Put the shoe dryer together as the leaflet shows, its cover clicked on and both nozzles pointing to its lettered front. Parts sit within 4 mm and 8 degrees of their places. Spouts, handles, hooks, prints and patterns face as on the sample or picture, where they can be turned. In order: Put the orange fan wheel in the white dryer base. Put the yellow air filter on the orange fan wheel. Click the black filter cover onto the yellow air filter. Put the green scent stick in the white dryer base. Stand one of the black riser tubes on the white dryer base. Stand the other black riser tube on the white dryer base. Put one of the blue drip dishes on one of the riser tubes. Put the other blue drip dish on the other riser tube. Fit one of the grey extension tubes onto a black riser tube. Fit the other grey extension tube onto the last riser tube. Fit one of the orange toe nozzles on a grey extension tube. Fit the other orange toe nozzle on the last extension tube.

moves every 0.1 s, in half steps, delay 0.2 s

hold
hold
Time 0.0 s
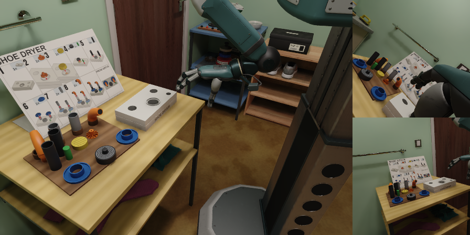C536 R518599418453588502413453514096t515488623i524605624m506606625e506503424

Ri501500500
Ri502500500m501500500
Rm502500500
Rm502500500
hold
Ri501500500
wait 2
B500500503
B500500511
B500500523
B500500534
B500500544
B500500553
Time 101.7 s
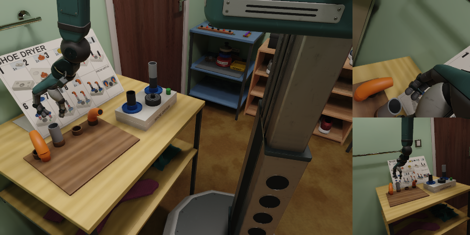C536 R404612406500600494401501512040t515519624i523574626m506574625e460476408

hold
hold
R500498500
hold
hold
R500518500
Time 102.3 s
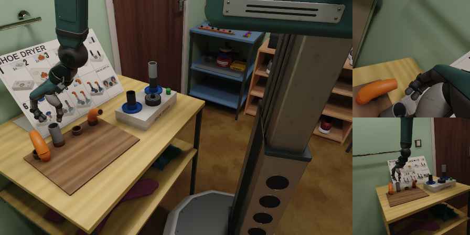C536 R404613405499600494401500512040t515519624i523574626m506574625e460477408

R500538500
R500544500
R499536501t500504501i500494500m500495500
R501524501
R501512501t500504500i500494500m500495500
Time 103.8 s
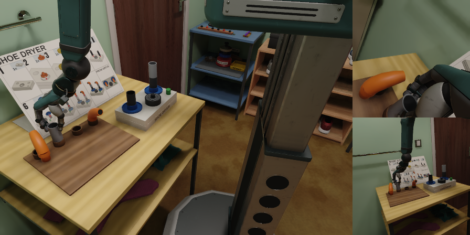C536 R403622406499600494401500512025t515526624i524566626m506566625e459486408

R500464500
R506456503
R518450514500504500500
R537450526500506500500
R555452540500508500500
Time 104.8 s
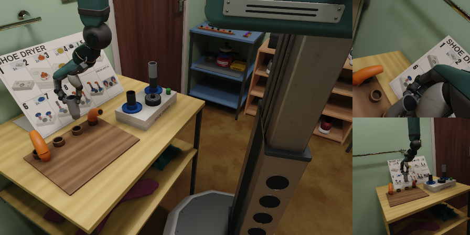C536 R421602418498600494403499522025t515526624i524565626m506566625e462464415

R579470558500518500500
R581472556500520500500
R582472558500520500500t505533487
R579474558501522499500
R574482555500522497500
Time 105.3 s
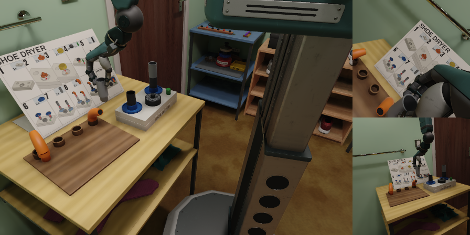C536 R443593432497600494408499539025t515526624i524565626m506566625e468454428

R566490549501520499500
R549500536501516499500
R534508526500510500500
R519512515500506500500
R510510508
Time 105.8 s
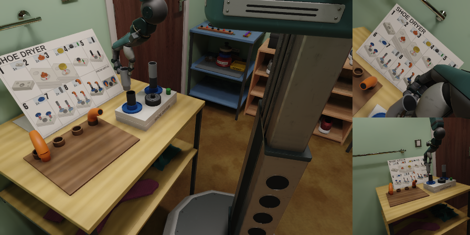C536 R459590444496600494416500554025t516526624i524565626m506566625e475451440

R503506503
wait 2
R500500500500500500500
hold
R501506501
R501514501
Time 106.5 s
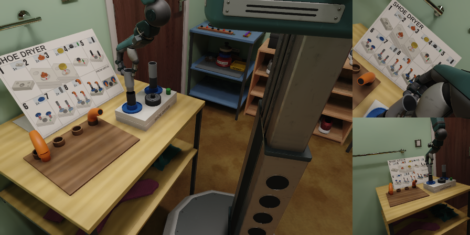C536 R461592445496600495417500555025t516526624i524565626m506566625e475453443

R501516501
R500514500
R500512500
R500512500
R500514500
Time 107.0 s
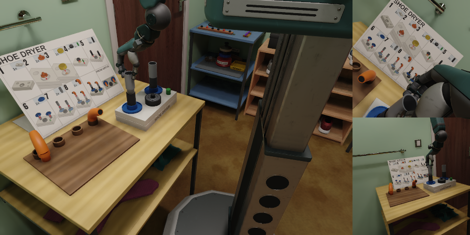C536 R461595445496600495417500555025t516526624i524565626m506566625e474456444

R499518501
R499520501
R500520500
R500520500
R500518500
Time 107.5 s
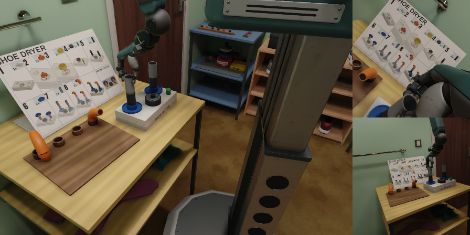C536 R461599446496600495417500555024t516526624i524565626m506566625e473460444

R501520501
R501522501t503533487i497482494
hold
hold
R501514499t502526492i498487496m500489496
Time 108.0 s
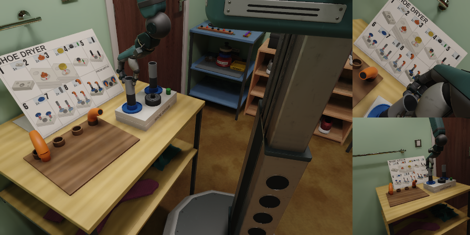C536 R461601446495600495417499555024t516525624i525564625m506565624e472463445

R501508499t500509498i499496499m500496499
R501502501t500499500i500501500m500501500
R501498501t500497500i500503500m500503500
R501498499t500496500i500505500m500505500
Rt500494500i499509500m500509501
Rt499496500
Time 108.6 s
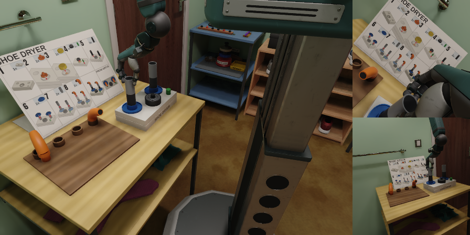C536 R461600446496600495417500555030t516522624i525567626m506568624e472462445

Ri499504500m501503500
R499496501t500501500m501500500
R499476501t500501500
R496460498497502500500t500499500i500501500m500501500
R482462486492506500500t500499500
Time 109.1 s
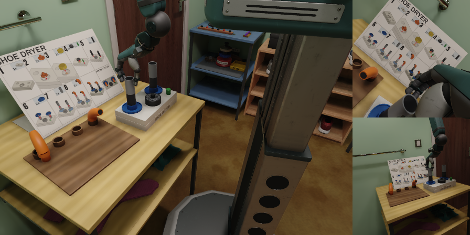C536 R461599446496600495417500555041t515519624i524575626m506574625e473459444

R463478474482510498500
R440498460473516494500
R422512449466522493500
R414522443465528491500
R414528440467530487500
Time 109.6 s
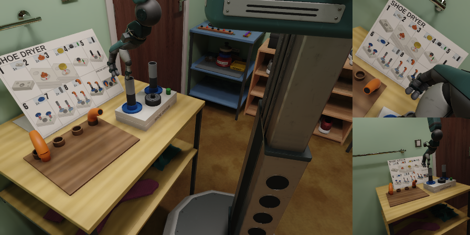C536 R453593440497598483421508561042t515518624i524576626m506575625e473452438

R414534440468532486500
R414536440472534484500
R415536439475536485500
R415536439478538482500
R417536438481538482500
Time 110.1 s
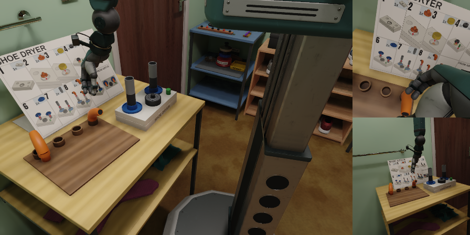C536 R430601424499589455444537574042t515518624i524576626m506576625e466458424

R418538439484538482500
R424540440488536481500
R429542440492532483500
R445538448495524488500
R464532460498516491500
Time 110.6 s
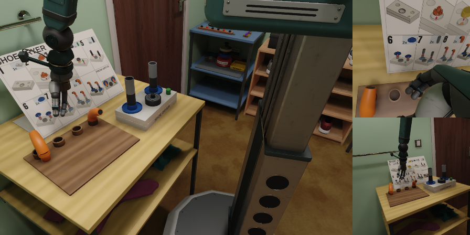C536 R408611406496581441480557580042t515518624i524576626m506576625e460474411

R480522475499508496500
R491516487
R497508494
hold
hold
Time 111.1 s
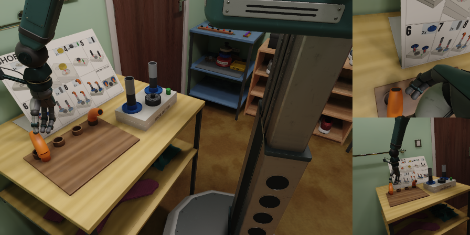C536 R399619396494580440495560580042t515518624i524576626m506576625e459489405

hold
R499504501500500494500
R499510499499498490500
R497514497499496487500
R496514493499496487500
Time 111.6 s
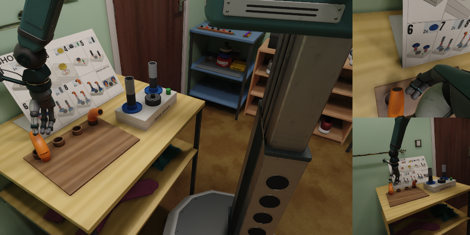C536 R399620396497580440496560580042t515518624i524576626m506576625e460491405

R498520486499496490500
R500526479500494494500
R500526476500494497500
R500522479t500505500i500494500m500495500
R499514487500498500500
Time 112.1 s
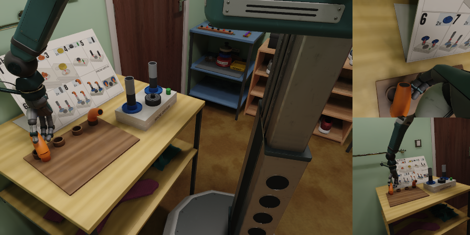C536 R399625392506580440498560580042t515518624i524576626m506576625e461501403

R499506493t500505500i500494500m500495500
Rt500504500i500494500m500495500
Rt500504500i500494500m500495500
Rt500499500i500497500m500495500
Rt500505499i500496499m500498499
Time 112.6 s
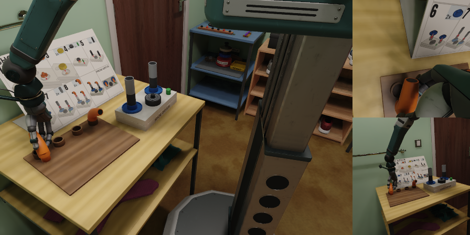C536 R398627390507580440497560580030t515523625i524568626m506568625e462506401

Rt501518495i499491497m500494497
Rt503530490i498486495m499489495
Rt503533488i498484494m499486494
Rm499485494
Rt504531489
